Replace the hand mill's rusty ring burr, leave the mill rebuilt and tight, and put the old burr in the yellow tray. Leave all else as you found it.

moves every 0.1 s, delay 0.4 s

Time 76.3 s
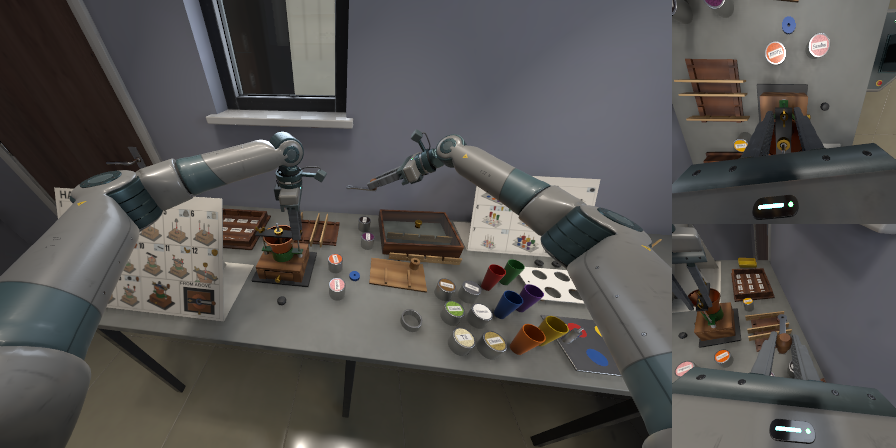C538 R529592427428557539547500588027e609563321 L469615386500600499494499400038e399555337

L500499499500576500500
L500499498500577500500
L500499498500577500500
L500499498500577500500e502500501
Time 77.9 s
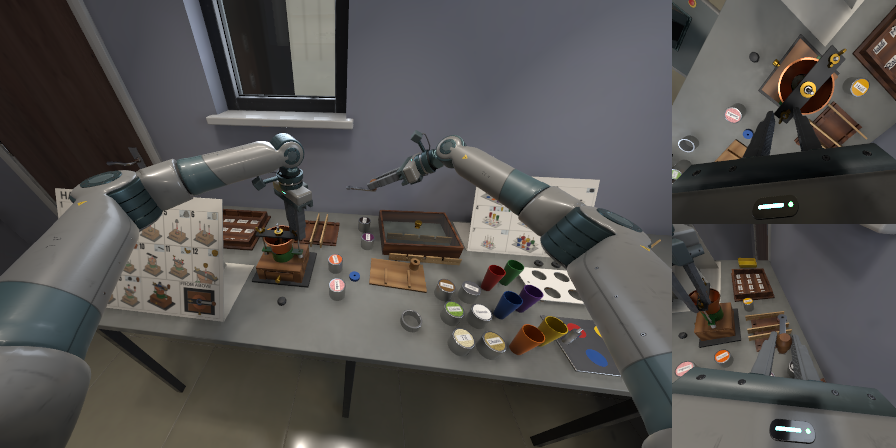C538 R529593427428557539547500588027e609564321 L469616386500600500433500575023e399554337

L501499498500460499500
L501498498500439500500e502500501
L501499498500429500500
L501499498500425500500
L501498498500424500500e502501501
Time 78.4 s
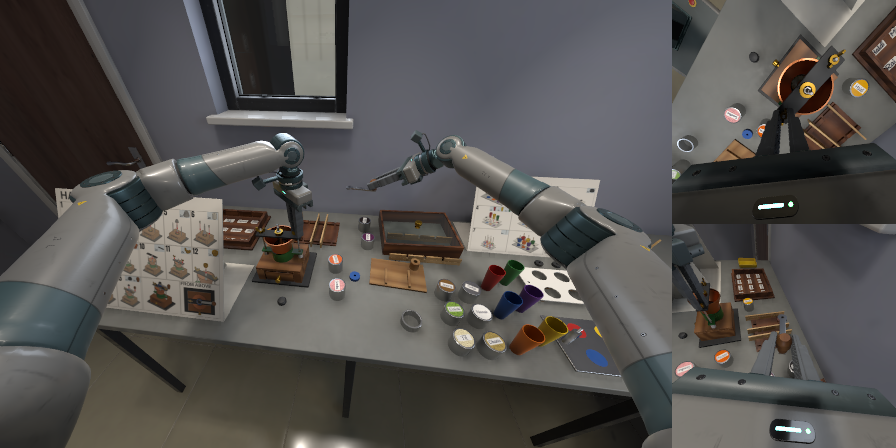C538 R529593427428557539547500588027e609564321 L469616386500600500431500572013e399554337

L501498498500423500500
L501498498501423500500
L502498498501423500500e503500502
L502498498501423500500
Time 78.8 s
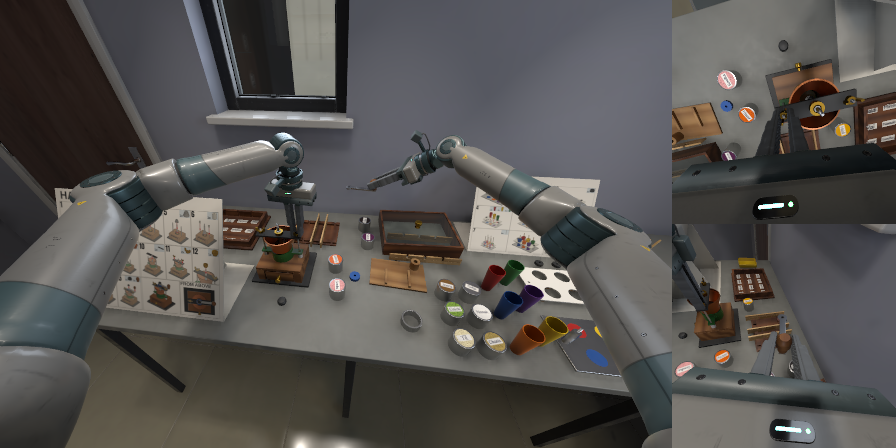C538 R529593427428557539547500588027e609564321 L469615386500600500400500509013e400554337

L502498498500423500500
L502498498500423500500
L502498498501423500500e503500502
L502498499501423500500
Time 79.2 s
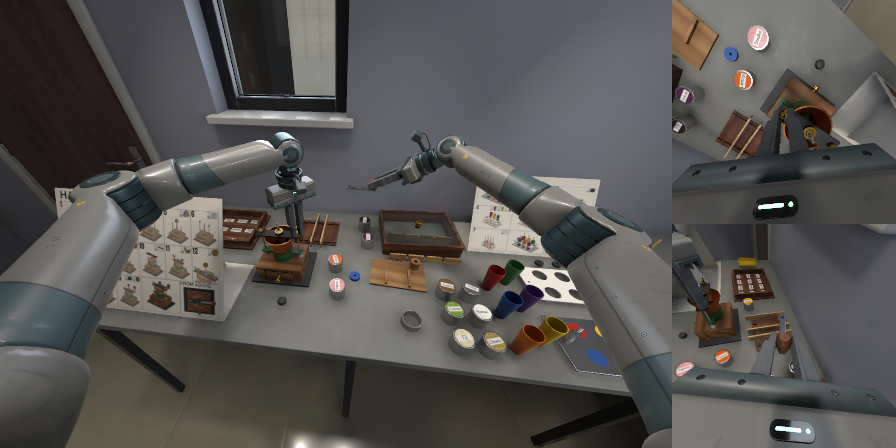C538 R529593427428557539547500588027e609564321 L468615386500600500428500431013e399555336

L502498499501423500500
L502498499501423500500
L502498499501423500500e504500502
L502498499501423500500
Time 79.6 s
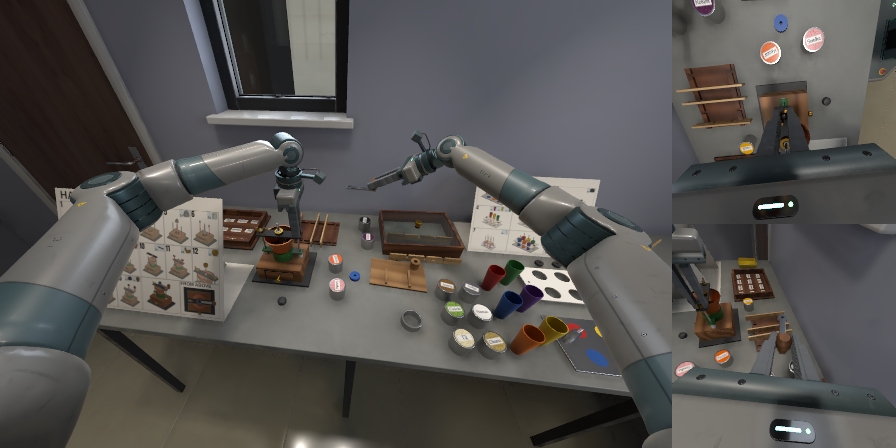C538 R530593427428557539547500588027e609564321 L468615386500600500505500400013e399555337

L502498500501423500500
L502498500501423500500e502500501
L502498500501423500500
L502498500501423500500
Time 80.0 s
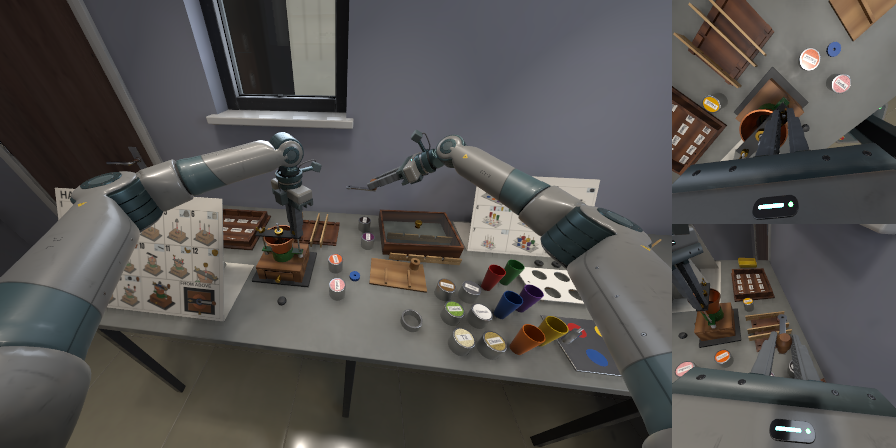C538 R530592427428557539547500588027e609564321 L468615386500600499579500438013e400555337

L501498500501423500500
L501498500501423500500e504501502
L501498500501423500500
L501498500501423501500
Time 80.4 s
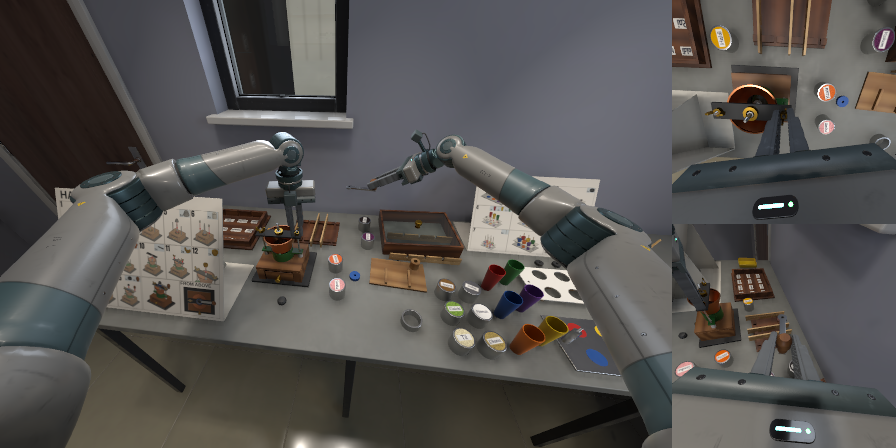C538 R529592427428557539547500588027e609564321 L469615386500600499598500519013e400555337

L501498499501423501500e503501501
L501498499501434501500
L500499499500456500500
hold
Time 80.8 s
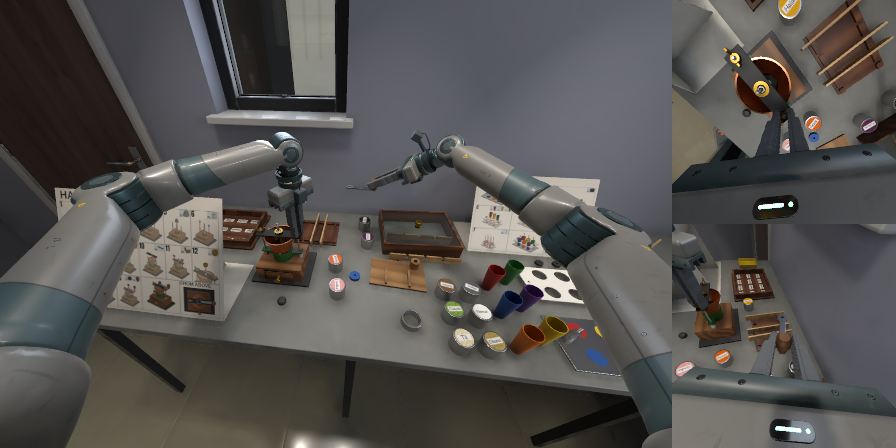C538 R529592427428557539547500588027e609564321 L469615386500600499550500586013e399555337

hold
L500499499500497500500
hold
hold
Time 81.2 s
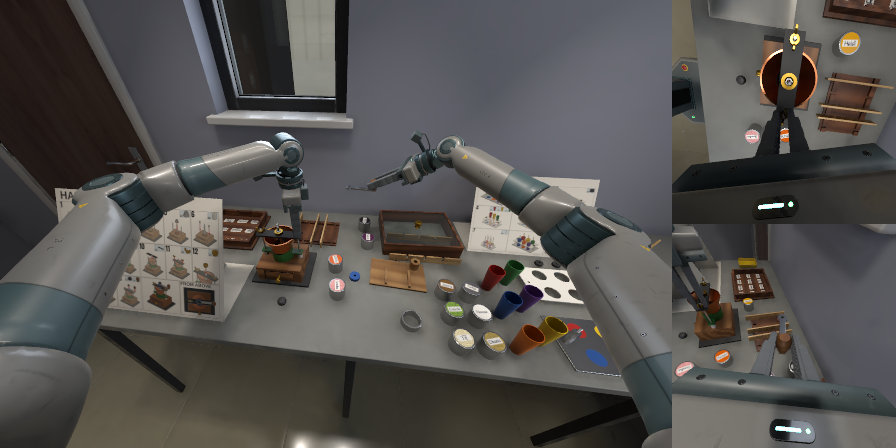C538 R529593427428557539547500588027e609564321 L469615386500600500478500598013e400556337

L501499499500500500525
hold
hold
hold
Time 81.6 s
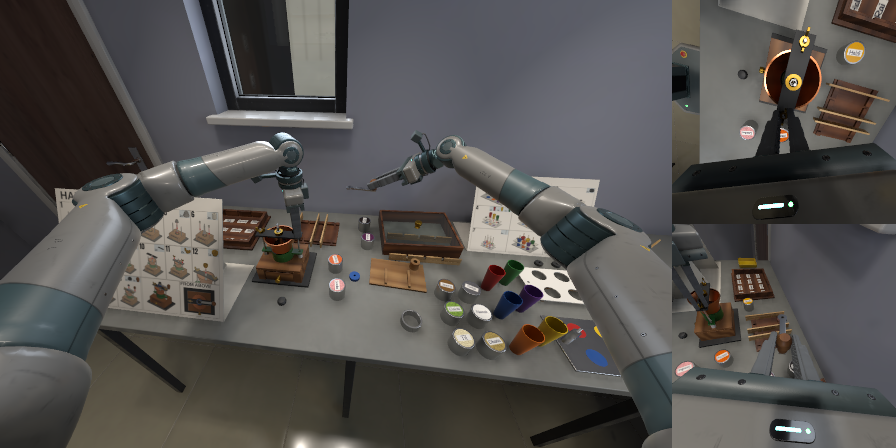C538 R529593427428557539547500588027e609564321 L469615386500600500471500596013e399556337

L499498498500503500500
L499498498500522500500
L499499498500544500500e502498501
L500499499500563500500
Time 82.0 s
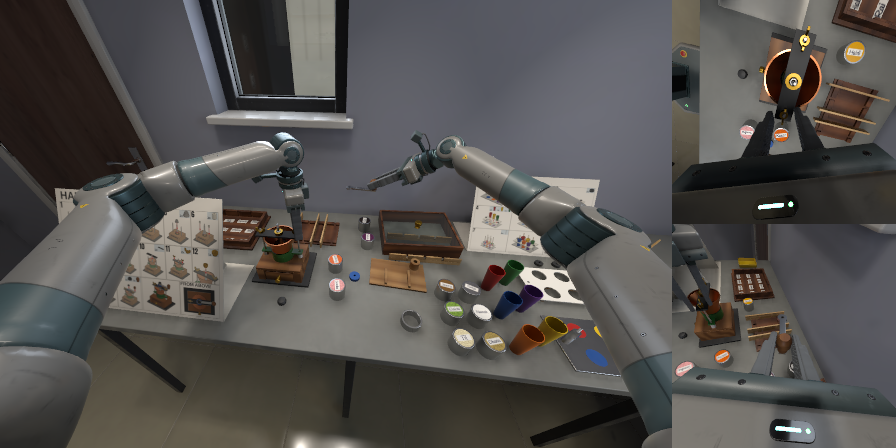C538 R529593427428557539547500588027e609564321 L469615386500600500471500596038e400556337

L500499499500572500500
L500498499500575500500
L500499499500576500500e501500500
L499499498500576500500
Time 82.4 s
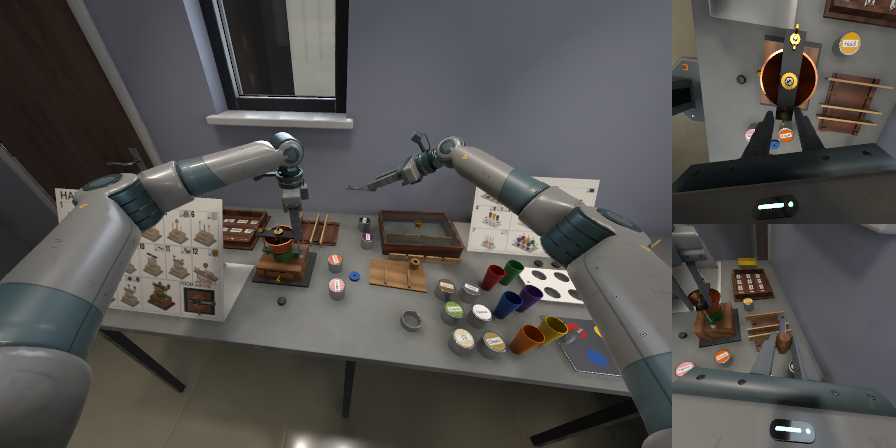C538 R529593427428557539547500588027e609564321 L469615386500600500490500600038e400556337

L499499498500576500500
L500499499500577500500
L500499499500577500500e502499501
L500499499500577500500
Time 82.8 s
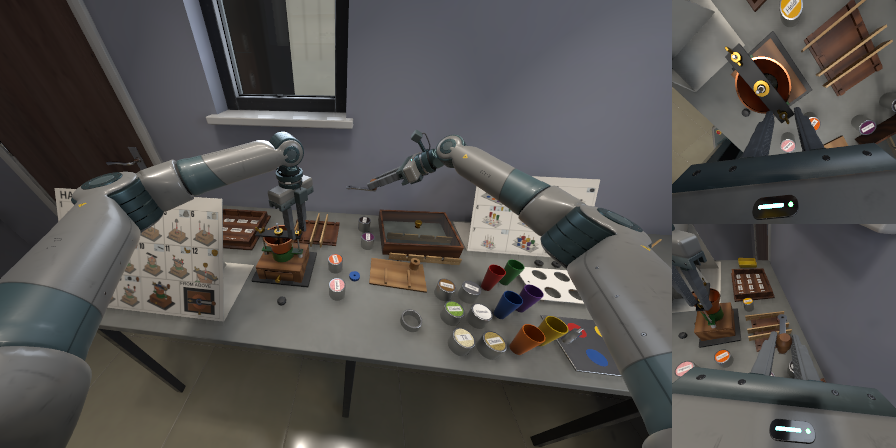C538 R529593427428557539547500588027e609564321 L469615386500600500566500575038e399555337

L500499499500576500500
L500498499500576500500
L500498499500576500500e503498502
L500499499500577500500
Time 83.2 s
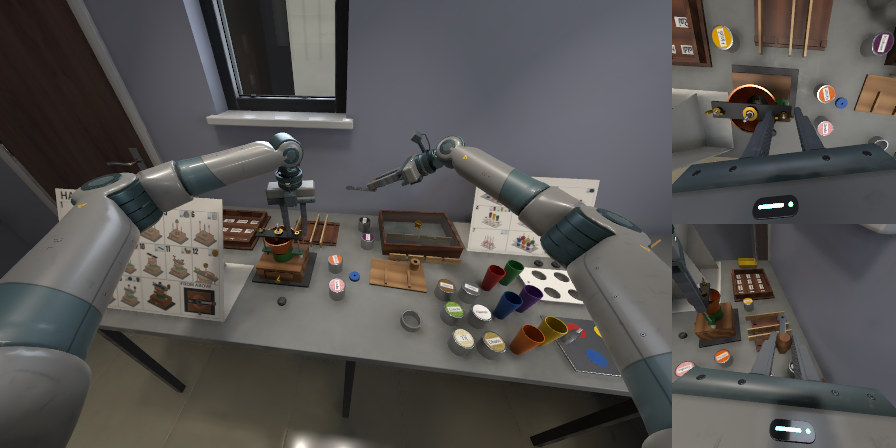C538 R529593427428557539547500588027e609564321 L469615386500600500600500499038e399555337

L500499499500577500500
L500499499500577500500
L500499499500576500500
L500499499500576500500e502499502
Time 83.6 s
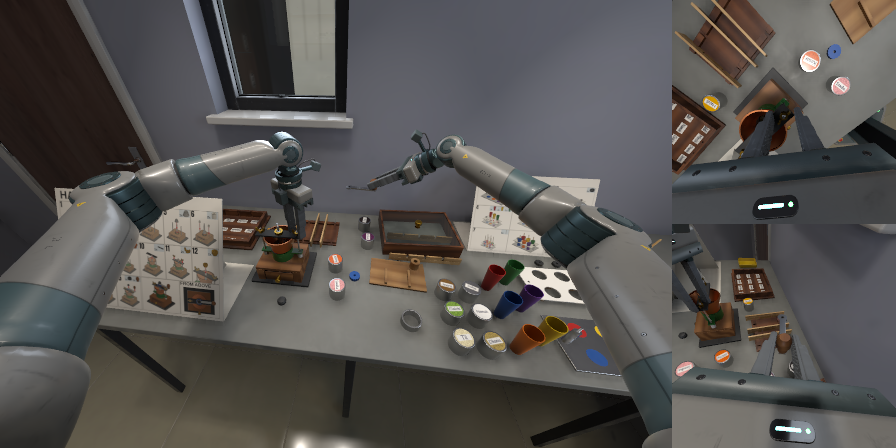C538 R529592427428557539547500588027e609564321 L468615386500600500565500424038e399555337

L500499498500576500500
L500499498500576500500
L500499499500577500500
L500499499500577500500e502500501
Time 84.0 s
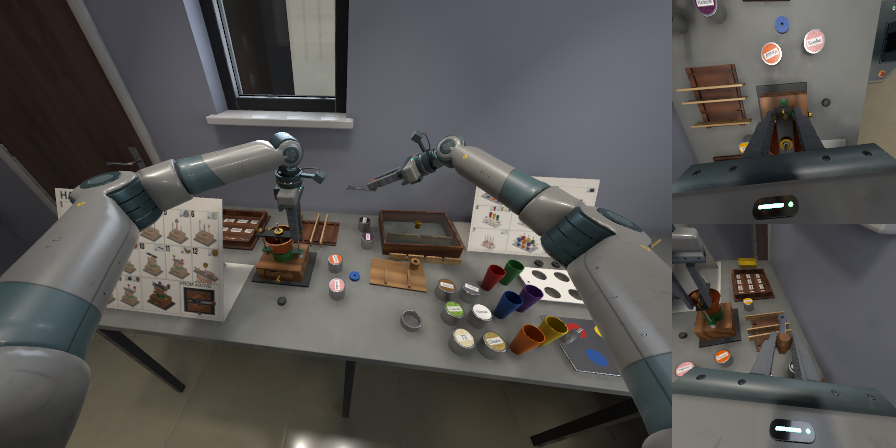C538 R529593427428557539547500588027e609564321 L468615386500600499485499401038e399555337

L500499499500577499500
L500498499500576499500
L500499499500576499500
L500499499500576500500e502500501
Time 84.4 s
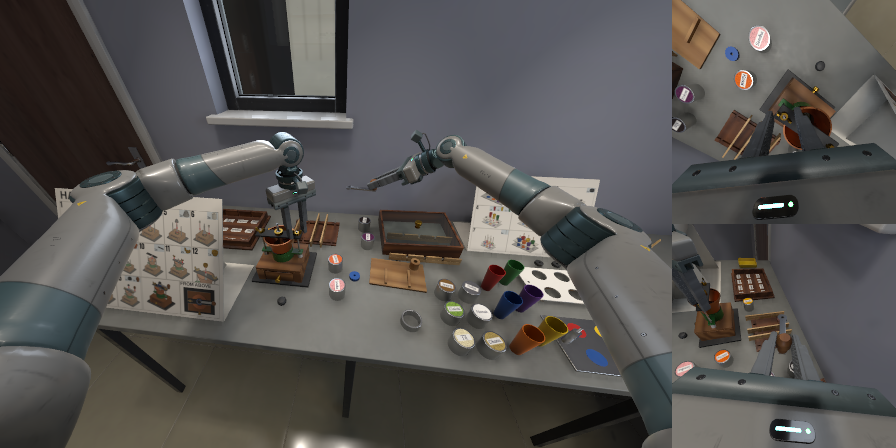C538 R529593427428557539547500588027e609564321 L468615386500600499416499446038e399555337

L500499499500562500500
L500499499500539500500
hold
hold
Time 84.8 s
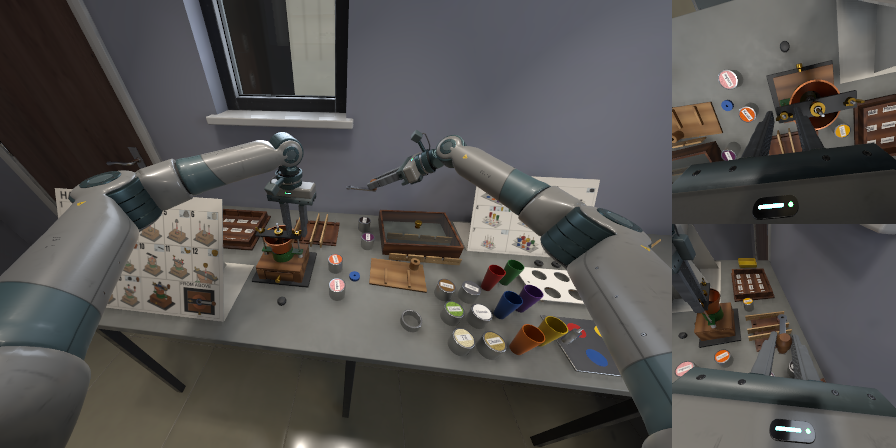C538 R529593427428557539547500588027e609564321 L469615386500600500404500529038e399555337

hold
hold
L500499498500500500462
hold
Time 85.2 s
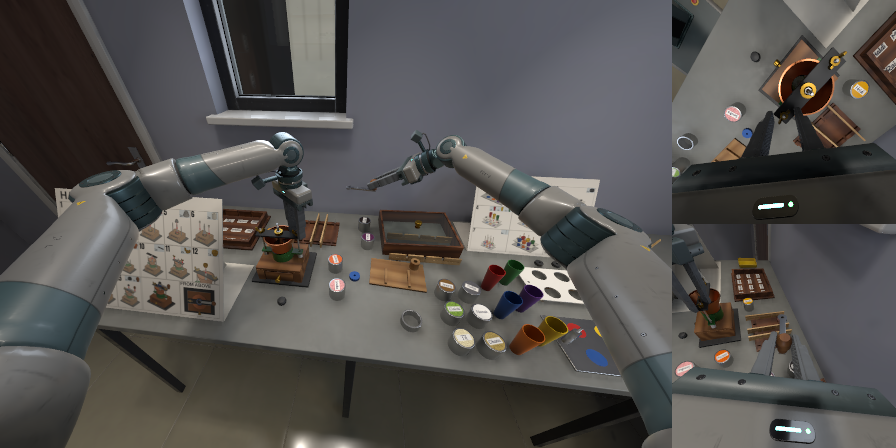C538 R529593427428557539547500588027e609564321 L468615386500600500433500574038e399554337

hold
hold
L500499498501494500500
L500498498500474500500
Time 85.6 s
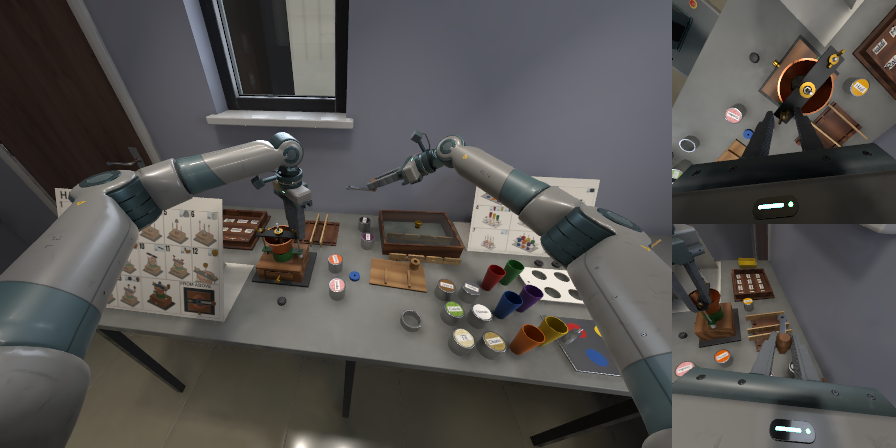C538 R529593427428557539547500588027e609564321 L469615386500600500434500575036e399554337

L500498498500451500500e502501501
L500498498500434500500
L500498498500427500500
L500498498500425500500e503500502
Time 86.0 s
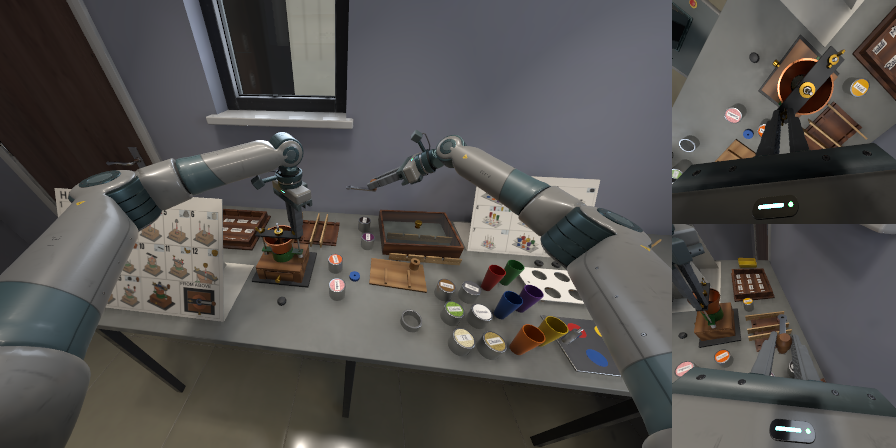C538 R529593427428557539547500588027e609564321 L468615386500600500433500574013e399554336

L500498498500424500500
L501498498500423500500
L501498498500423500500e504500502
L501498498500423500500
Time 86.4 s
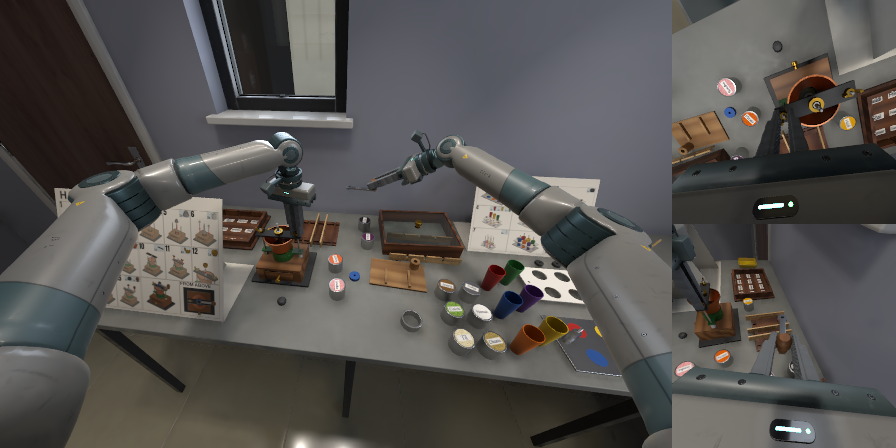C538 R529593427428557539547500588027e609564321 L468615386500600500402500522013e399554336

L501498498500423500500
L501498498500423500500
L501498498500423500500e504500502
L501498498500424500500
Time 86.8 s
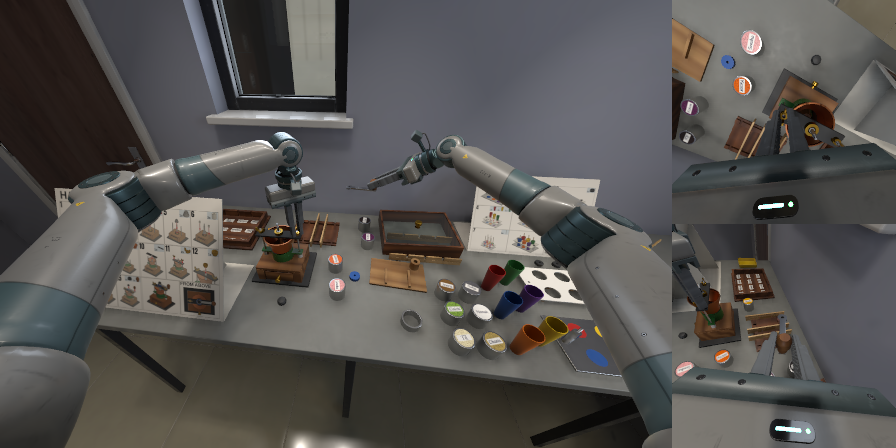C538 R529593427428557539547500588027e609564321 L468615386500600500420500441013e399555336

L501498498500424500500
L501498499500424500500e504500502
L501498499500423500500
L501498499500423500500
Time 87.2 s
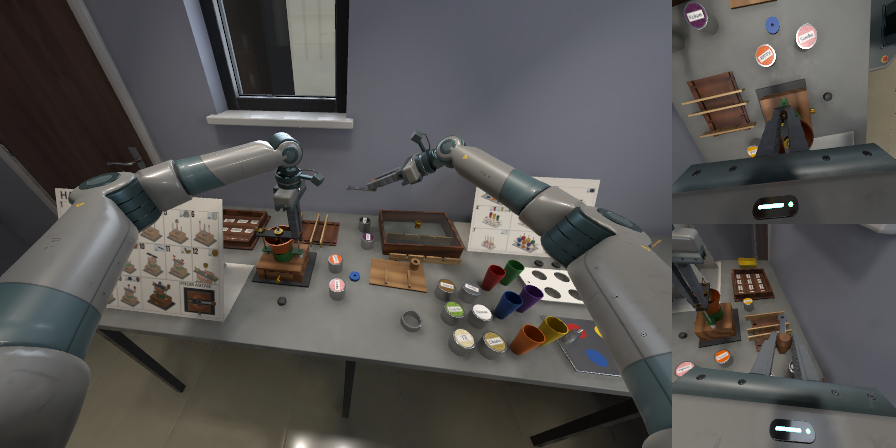C538 R529593427428557539547500588027e609564321 L468615386500600500493500400013e399555336

L501498499500423500500
L501498499500423500500e504500502
L501498499500424500500
L501498499500424500500
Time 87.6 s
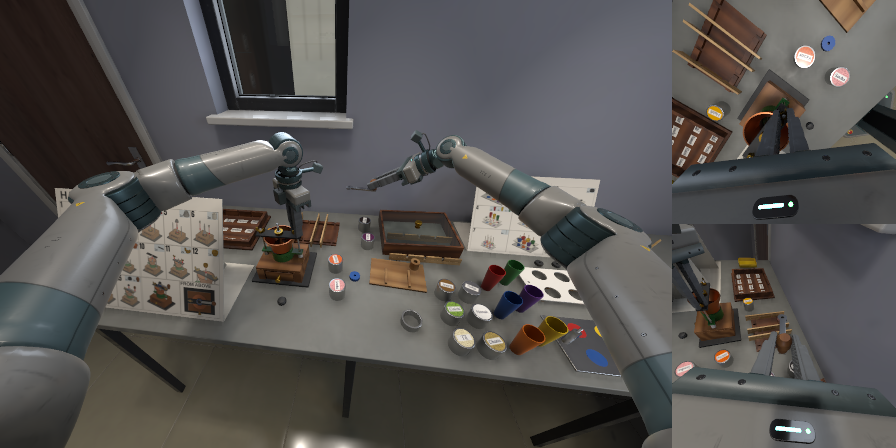C538 R529593427428557539547500588027e609564321 L468615386500600500570500429013e399555336

L501498499500424500500
L500498499500423500500e504501502
L500498499500423500500
L500498499500423500500
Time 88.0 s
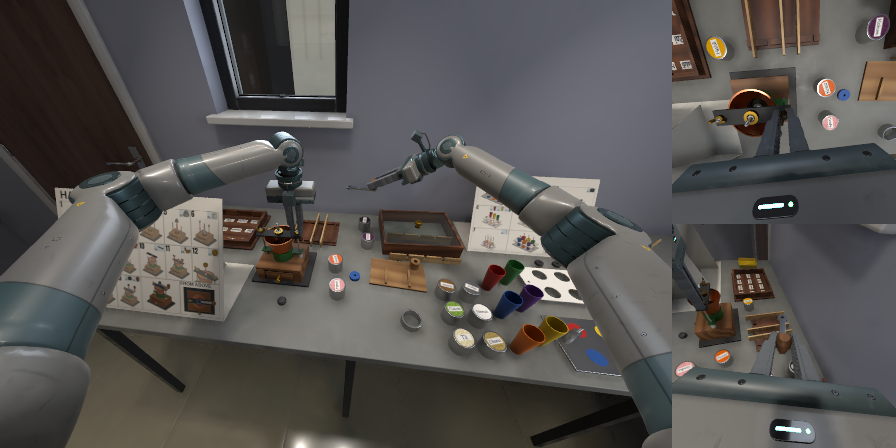C538 R529592427428557539547500588027e609564321 L468615386500600500600500507013e399555337

L500498499501423500500e502499501
L500498499501425500500
L500498499501443500500
L500499499500466500500
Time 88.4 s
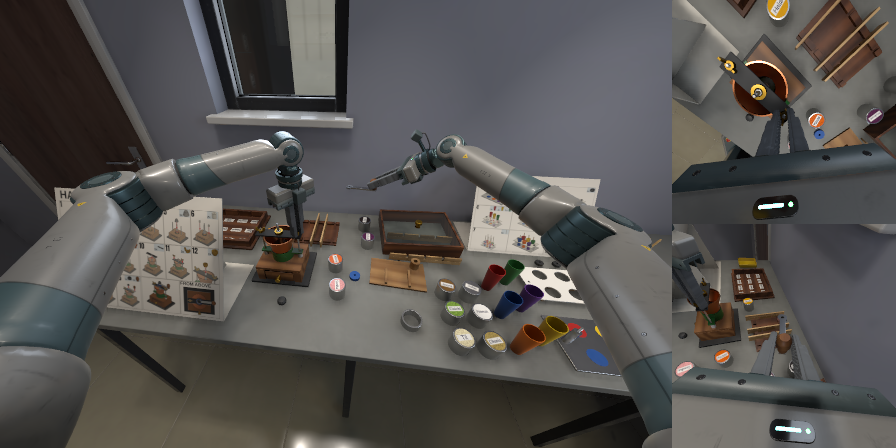C538 R529592427428557539547500588027e609563321 L469615386500600500561500580013e399555337

hold
hold
hold
hold
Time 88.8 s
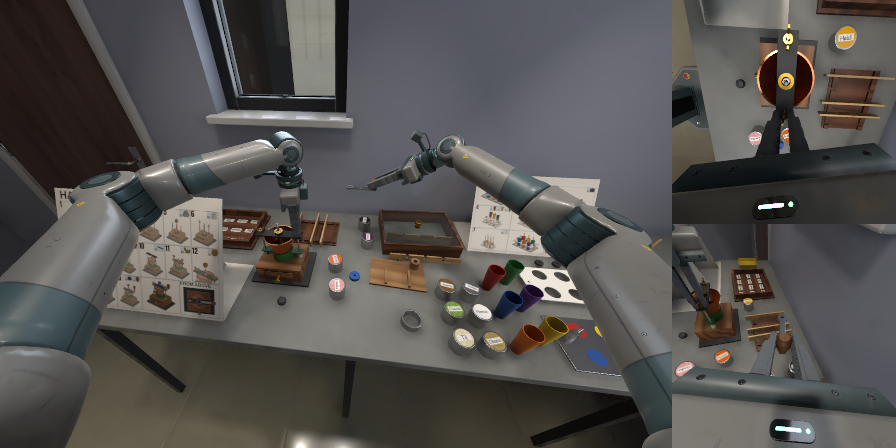C538 R529592427428557539547500588027e609563321 L468615386500600500484500599013e399555337

L500499498500500500525
hold
hold
hold
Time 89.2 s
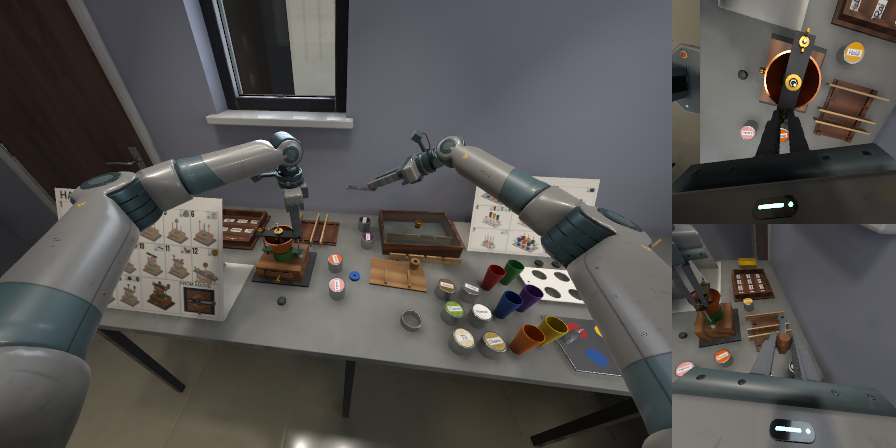C538 R529592427428557539547500588027e609564321 L468615386500600500472500596013e399555337

L500499499500509500500
L500499499500530500500
L500499499500552500500
L500499499500567500500e501499500
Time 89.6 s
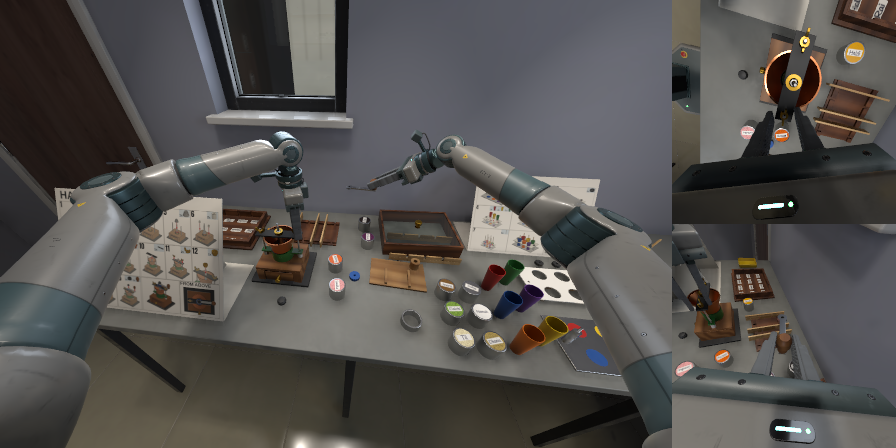C538 R529593427428557539547500588027e609564321 L468615386500600500472500596038e399555337

L500499499500574500500
L500498498500576500500
L500499498500576500500
L500499498500576500500e502499501
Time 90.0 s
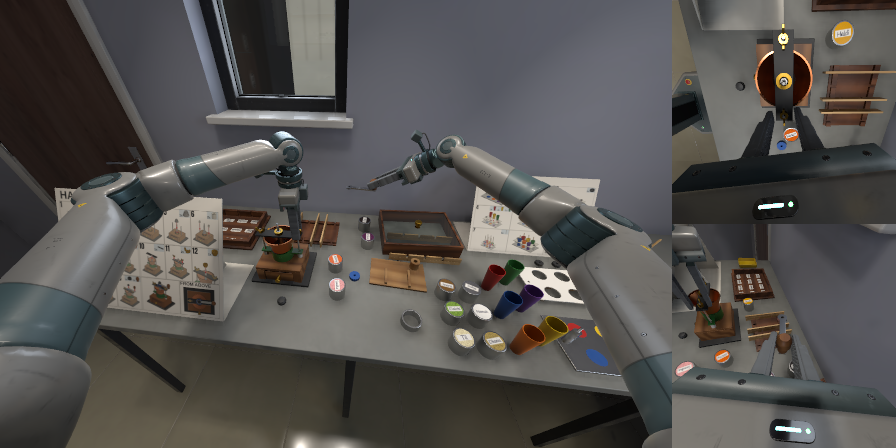C538 R529593427428557539547500588027e609564321 L468615386500600500507500600038e399555337

L499499499500576500500
L500498499500577500500
L500498499500577500500
L500498499500577500500e502499501
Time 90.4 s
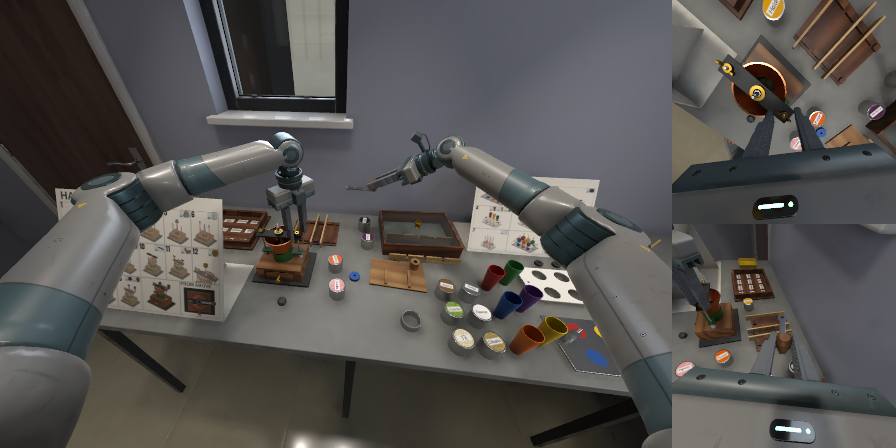C538 R529593427428557539547500588027e609564321 L469615386500600500579500561038e399555337

L500499499500576500500
L500499499500576500500
L500499499500576500500
L500499499500577500500e502500501
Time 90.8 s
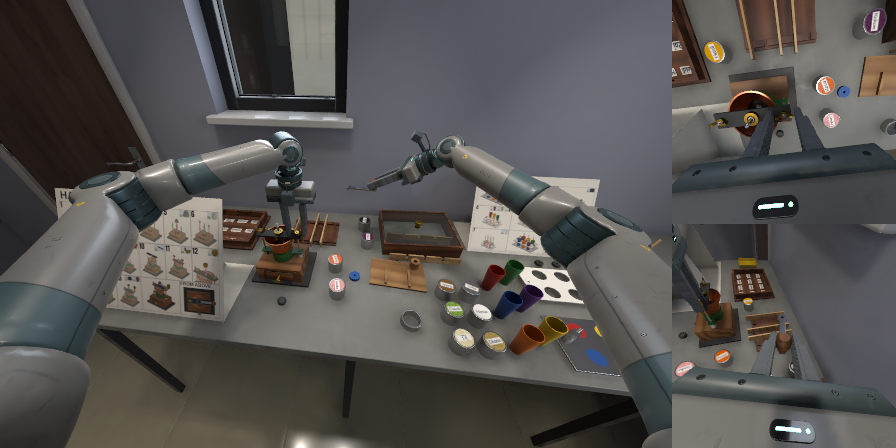C538 R529593427428557539547500588027e609564321 L468615386500600500598500480038e399555337

L500499499500577500500
L500499499500577500500
L500499499500576500500
L500499499500576500500e502499501
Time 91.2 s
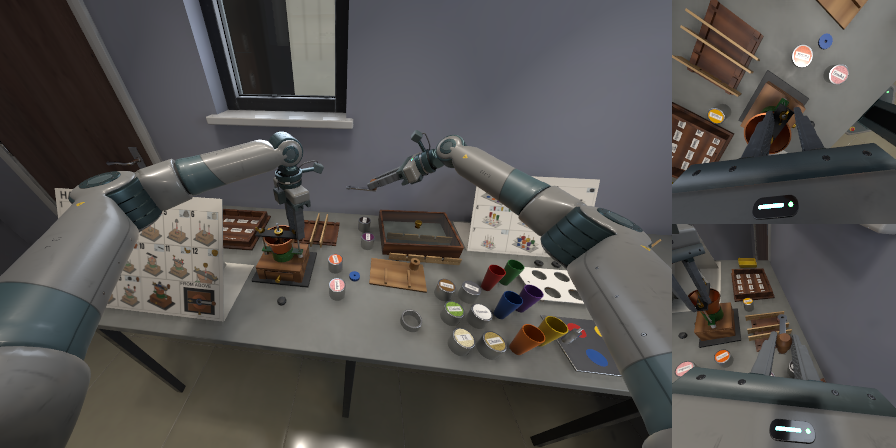C538 R529593427428557539547500588027e609564321 L468615386500600500550500413038e399555337

L500499499500576500500
L500499499500577500500
L500499498500577500500
L500499498500577500500e501501501
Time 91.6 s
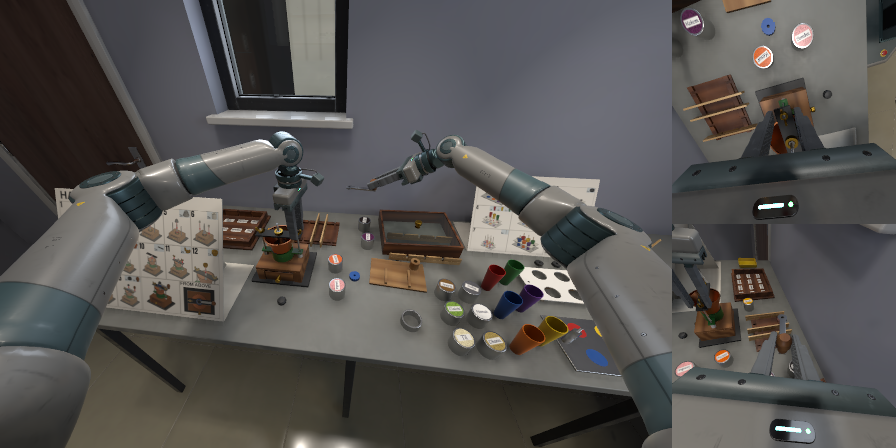C538 R529593427428557539547500588027e609564321 L468615386500600499467500406038e399555337

L500499499500576499500
L500498499500576499500
L500498499500576500500e502500501
L500499499500573500500
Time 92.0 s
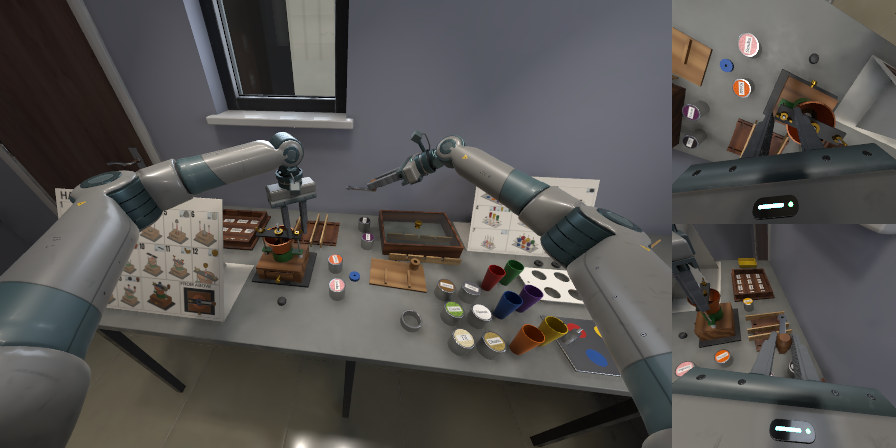C538 R529593427428557539547500588027e609564321 L468615386500600500407499464038e399555337

L500499499500553500500
L500499499500530500500
hold
hold
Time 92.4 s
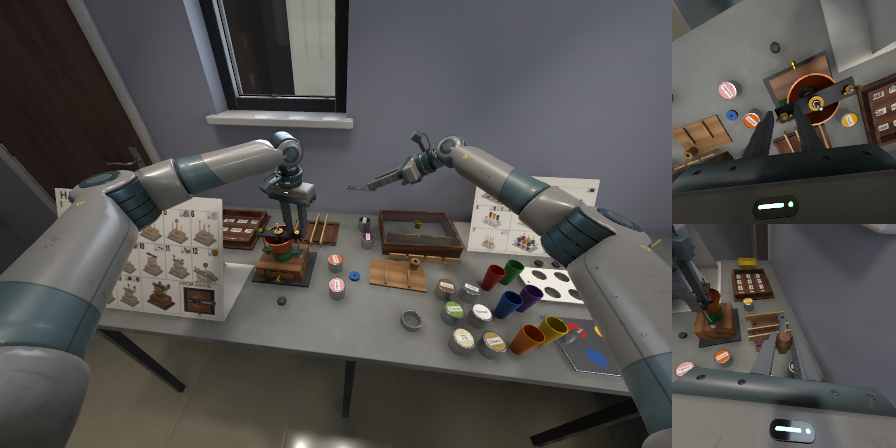C538 R529593427428557539547500588027e609564321 L468615386500600500411500546038e399554337

hold
hold
L500499498500500500462
hold
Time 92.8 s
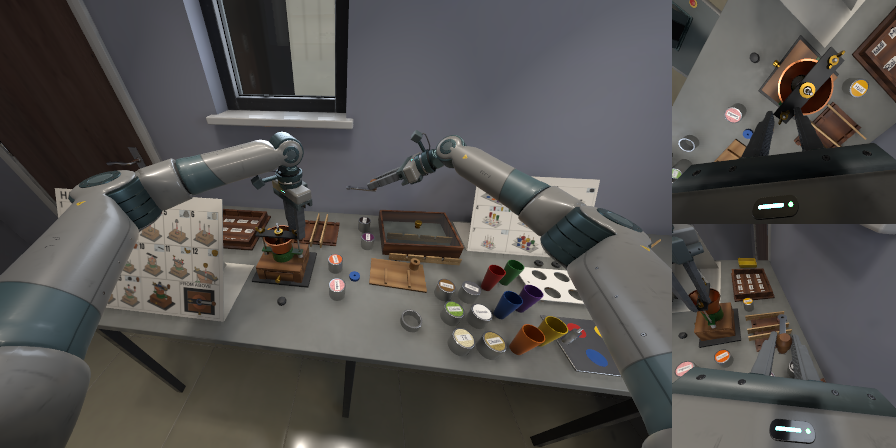C538 R529593427428557539547500588027e609564321 L468615386500600500433500575038e399554337

hold
hold
L500499498500487500500
L500499498500464500500e502500501
L500499498500443500500
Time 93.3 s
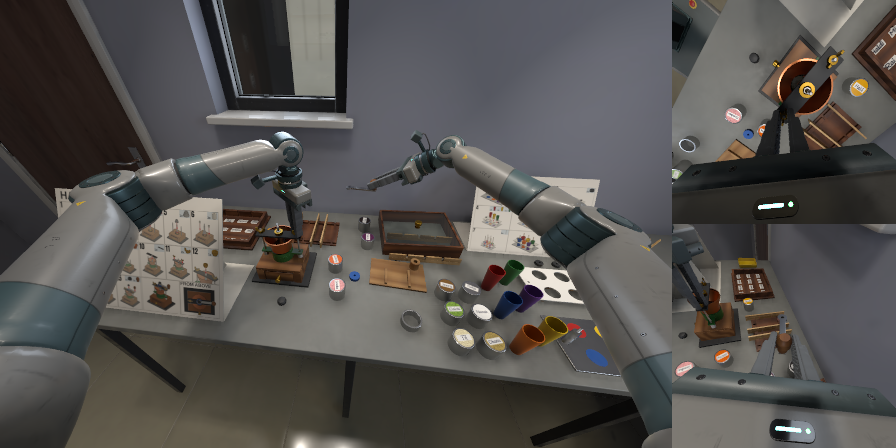C538 R529593427428557539547500588027e609564321 L468615386500600500434500575013e399554337

L500499498500430500500
L500499498500425500500e502501502
L500499498500424500500
L500499498500423500500
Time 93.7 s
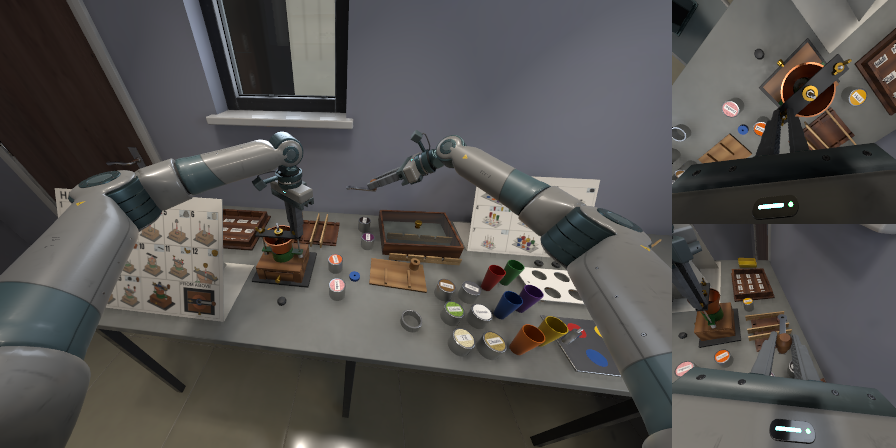C538 R529593427428557539547500588027e609564321 L468615386500600500420500559013e399554336

L500499498500423500500e502501501
L500499498500423500500
L500499498500423500500
L500499498500424500500e503500502
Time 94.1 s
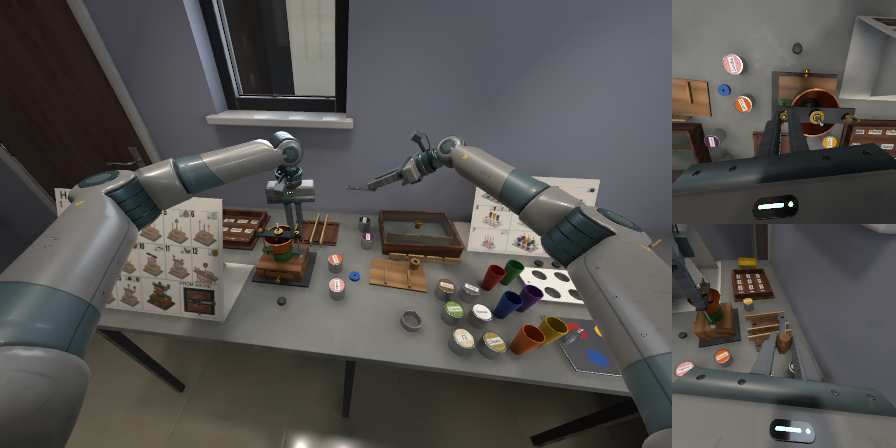C538 R529593427428557539547500588027e609564321 L468615386500600500402500482013e399554336

L500499498500424500500
L500499498500424501500
L500499498500423501500
L500499498500423500500e504501502
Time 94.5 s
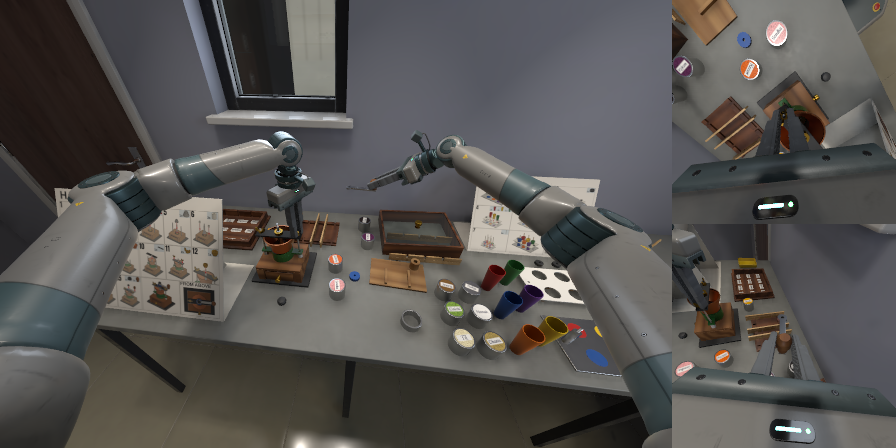C538 R529593427428557539547500588027e609564321 L468615386500600500450500413013e399554336

L500499498500423500500
L500499498500423500500
L500499498500423500500e504501502
L500499498500424500500
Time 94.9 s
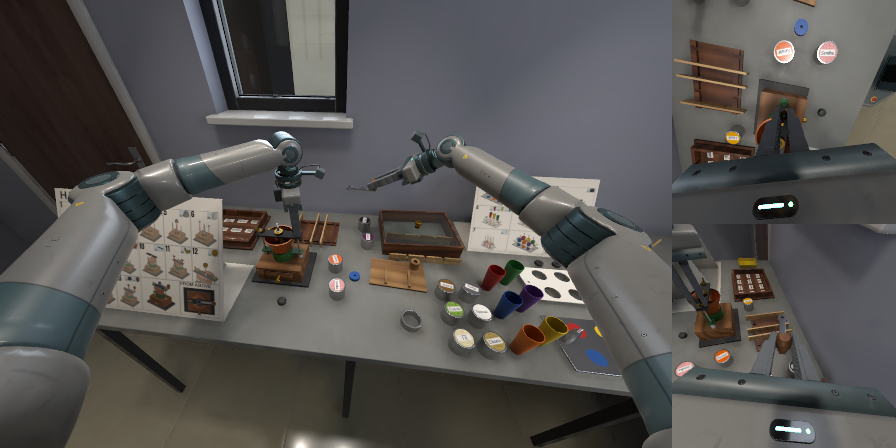C538 R529593427428557539547500588027e609564321 L468615386500600500532500405013e399555336

L500499498500424500500
L500499498500424500500e504501502
L500499498500423500500
L500499498500423500500
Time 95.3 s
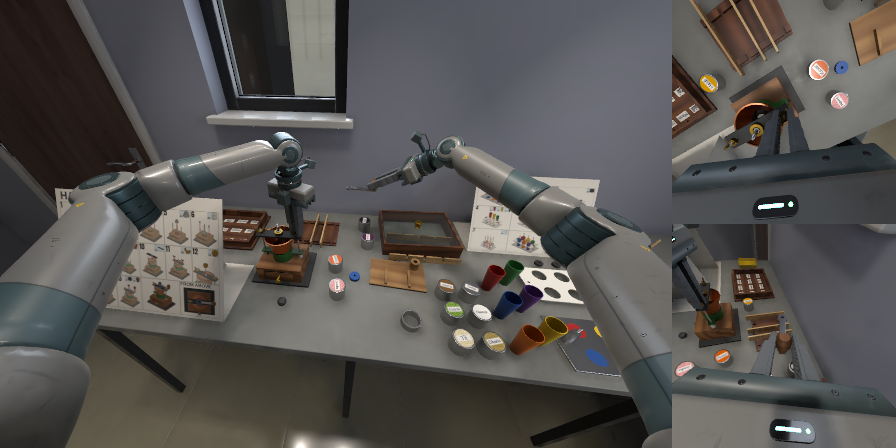C538 R529593427428557539547500588027e609564321 L468615386500600500593500463013e399555336

L500499498500423500500e504500502
L500499498500423500500
L500499498500424500500
L500499498500424500500
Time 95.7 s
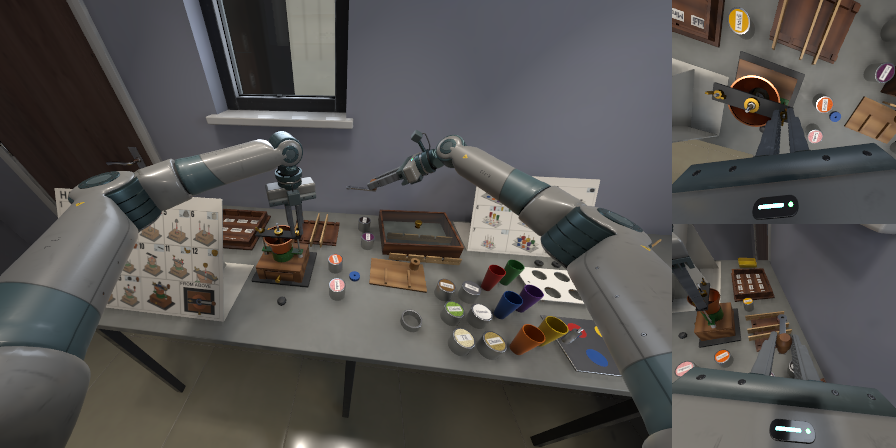C538 R529593427428557539547500588027e609564321 L468614386500600500589500545013e399555336

L500499498500431500500e504501502
L500499498500452500500
L500499498500474500500
hold
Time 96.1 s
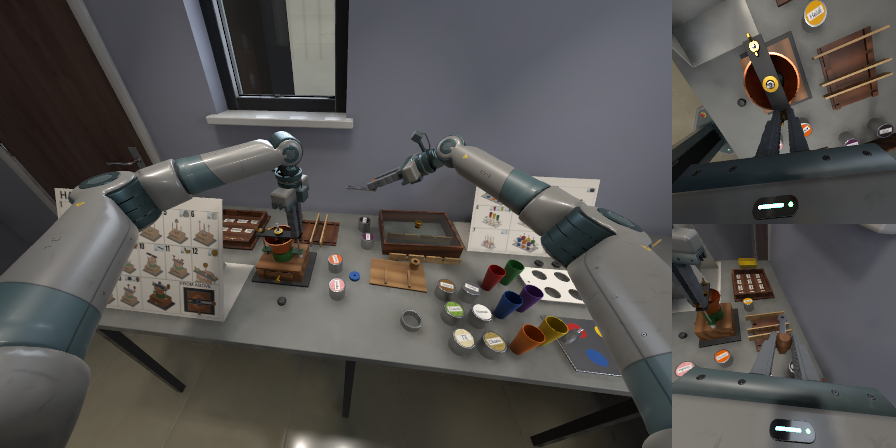C538 R529593427428557539547500588027e609564321 L468614386500600500524500597013e399555336

hold
hold
hold
L500499498500500500525
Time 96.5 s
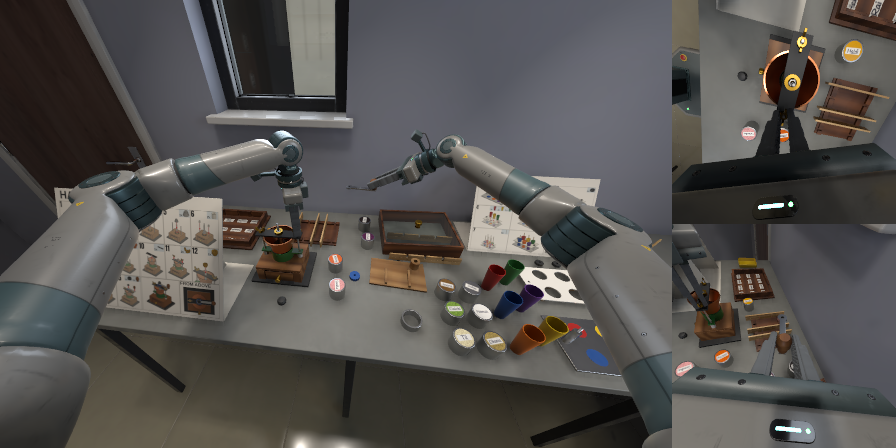C538 R529592427428557539547500588027e609563321 L468614386500600500473500596013e399555336

hold
hold
hold
L500499500500501500500
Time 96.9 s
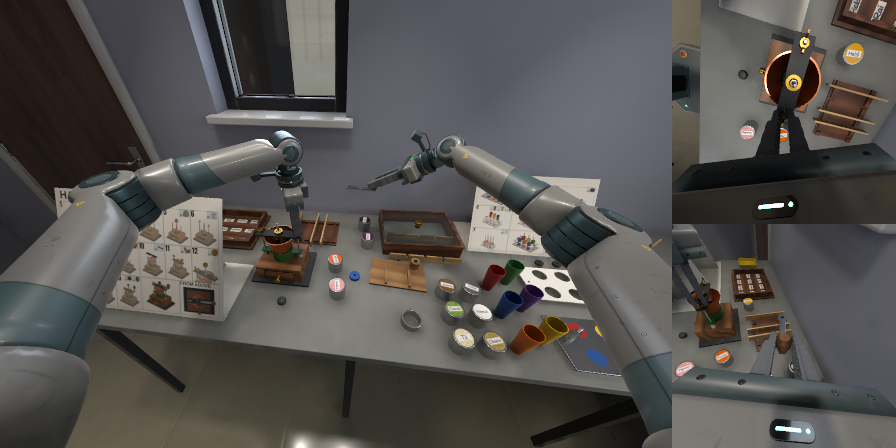C538 R529592427428557539547500588027e609563321 L468614386500600500471500596013e399554336

L500499499500517500500
L500499499500541500500
L500499499500561500500
L500499499500571500500e502498501
L500499499500574500500
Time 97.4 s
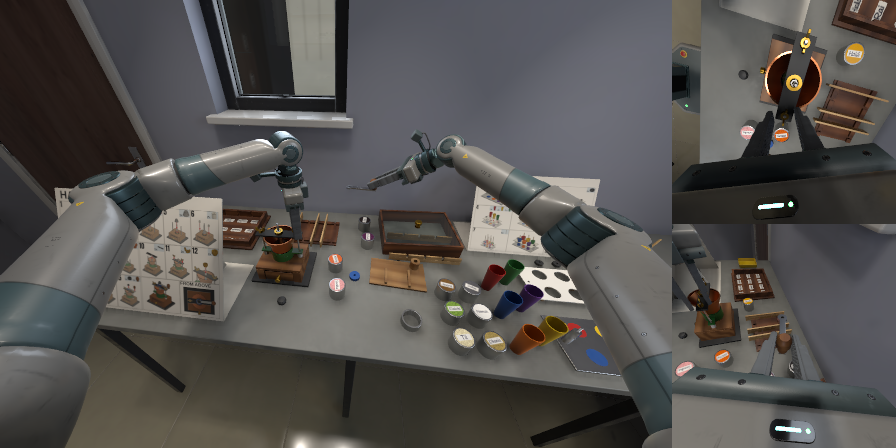C538 R529592427428557539547500588027e609563321 L468614386500600500471500596038e399555337

L500499499500576500500
L500499499500576500500
L500499499500577500500
L500499499500576500500e503499502
